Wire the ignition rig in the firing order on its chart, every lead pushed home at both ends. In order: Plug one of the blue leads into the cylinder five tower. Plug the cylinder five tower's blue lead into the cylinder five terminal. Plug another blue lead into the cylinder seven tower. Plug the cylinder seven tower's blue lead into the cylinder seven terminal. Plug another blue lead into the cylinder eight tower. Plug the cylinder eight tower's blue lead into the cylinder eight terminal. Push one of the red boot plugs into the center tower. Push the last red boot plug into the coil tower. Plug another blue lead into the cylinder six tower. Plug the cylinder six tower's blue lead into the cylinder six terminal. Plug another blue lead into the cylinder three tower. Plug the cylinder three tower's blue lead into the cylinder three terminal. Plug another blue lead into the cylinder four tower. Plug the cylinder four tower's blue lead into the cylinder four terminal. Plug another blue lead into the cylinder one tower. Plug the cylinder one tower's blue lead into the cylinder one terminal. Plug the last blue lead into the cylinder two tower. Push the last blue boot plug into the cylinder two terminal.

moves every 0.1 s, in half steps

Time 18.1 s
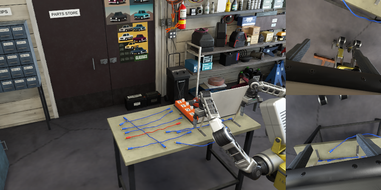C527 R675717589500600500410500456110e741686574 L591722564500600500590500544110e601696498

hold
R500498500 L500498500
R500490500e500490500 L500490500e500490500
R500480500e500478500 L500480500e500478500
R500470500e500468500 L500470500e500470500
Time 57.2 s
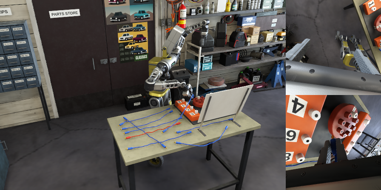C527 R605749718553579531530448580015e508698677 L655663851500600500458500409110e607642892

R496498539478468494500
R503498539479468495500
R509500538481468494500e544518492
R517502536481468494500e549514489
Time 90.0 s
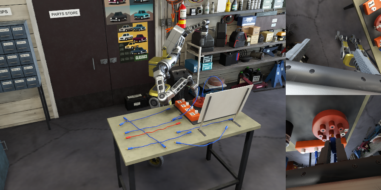C527 R616747733543585530443499582014e536734685 L655663851500600500458500409110e607642892

R541540530
R520546516
R506542506
R500532500
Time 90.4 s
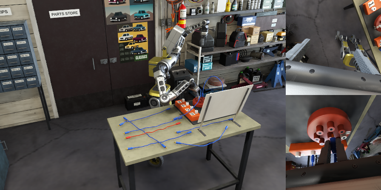C527 R620756736543585530443500582014e540739688 L655663851500600500458500409110e607642892

R499516498
hold
R500500500
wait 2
R500504500
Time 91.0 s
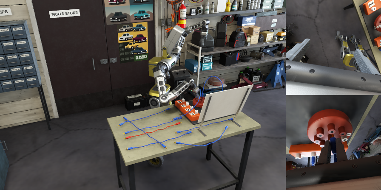C527 R620757736543585530443500582014e538740689 L655663851500600500458500409110e607642892

R500510500497500499500
R500512500
R500514500
R499524498501502502500
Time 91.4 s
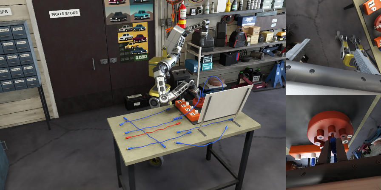C527 R620760736543586529443501582014e538740689 L655663851500600500458500409110e607642892

R498536496499502503500
R498540496498502505500
R499538494498502508500
R499532494
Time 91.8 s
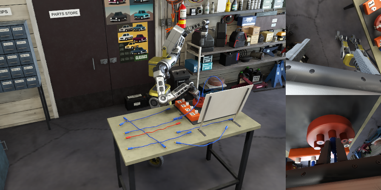C527 R620764736543585529443500582014e536741690 L654663851500600500458500409110e607641893

R497530495
R499514498497500504500
R500498500498498501500
R500494500499498498500
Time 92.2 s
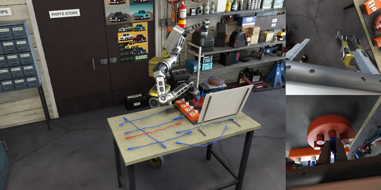C527 R620764736543585530443500582014e536741690 L655663851500600500458500409110e607642893

Re500504504
hold
hold
R499500498500500500500
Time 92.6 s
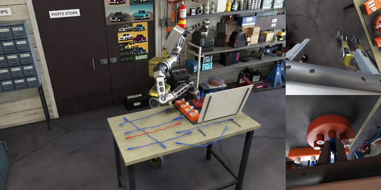C527 R620764736543585529443501582014e536742690 L655663851500600500458500409110e607642892

R499506498501502502510
R499508498499502503507
hold
hold
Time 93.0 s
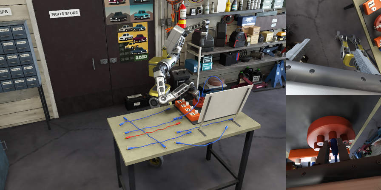C527 R620764736542586529443500582021e536742690 L655663851500600500458500409110e607642892

R497496499
R490474494501500497500
R482450487
R471432480
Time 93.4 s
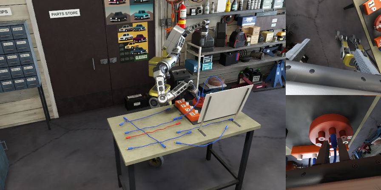C527 R617757734543585529444501583021e535740688 L655663851500600500458500409110e607642892

R462424473
R450422463504500500500
R438426457510504501525
R426444449510508510500
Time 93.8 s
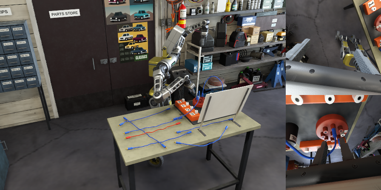C527 R608742727544584531445498583030e526729682 L655663851500600500458500409110e607642892

R419466444509510520500e415430483
R427484446502512529500
R442494452493510533500
R456500458488508536500
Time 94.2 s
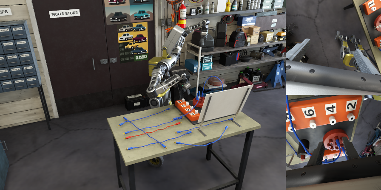C527 R592737716530591529453487587046e513715678 L655663851500600500458500409110e607642892

R465502462485508535500
R469504464487506530500e520482491
R472506465490506524500e501474493
R482504476493504513500e494482497
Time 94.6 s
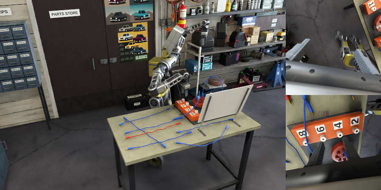C527 R585738707509598519461486591046e516711676 L655663851500600500458500409110e607642892

Re497494499
R500500500
hold
hold
R500504500501500502500
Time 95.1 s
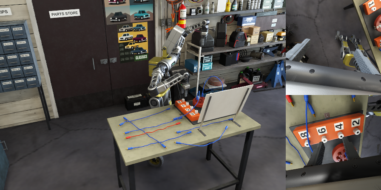C527 R584738707508598518461486591046e516710676 L655663851500600500458500409110e607642892

R500510496500502504500
R497520490498504508500e504498500
R495530487498508513500e502498499
R492538481498510517500e506496499
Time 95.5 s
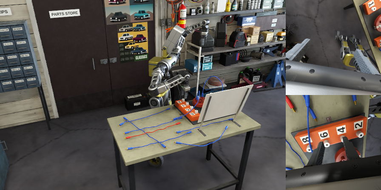C527 R584743705501598517466484593046e516710676 L655663851500600500458500409110e607642892

R490548478495510521500e508500498
R485556472493512524500e508500498
R476560470490514528500e510496497
R471562468489514529500e510494497
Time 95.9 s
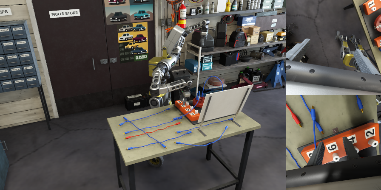C527 R580755699484598513478484596046e518710676 L655663851500600500458500409110e607642892

R465562465487514530500e508498498
R460560465485512531500e508500498
R456554465484512529500e508496498
R456548465485510527500e504496498
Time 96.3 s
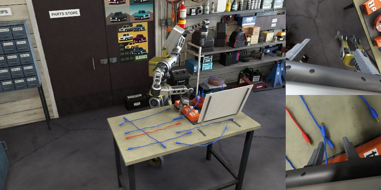C527 R571768691463593505490491599046e520709675 L655663851500600500458500409110e607642892

R457540467486508524500e504496498
R461532471486506521500e506498499
R467524477488504516500e504498500
R477518483492502511500e502496499
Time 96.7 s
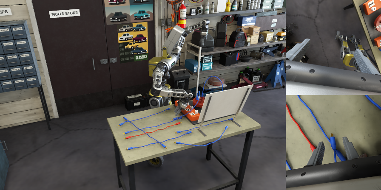C527 R563775685450587499495499600046e521709675 L655663851500600500458500409110e607642892

R487510489497502506500
hold
R498500501498500501500
hold
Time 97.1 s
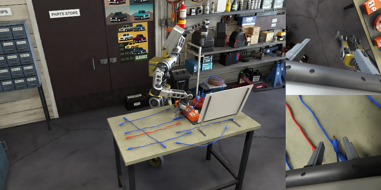C527 R562775684448586498496500600046e521708675 L655663851500600500458500409110e607642892

hold
R500520500500500500474
R500540500
R498544501
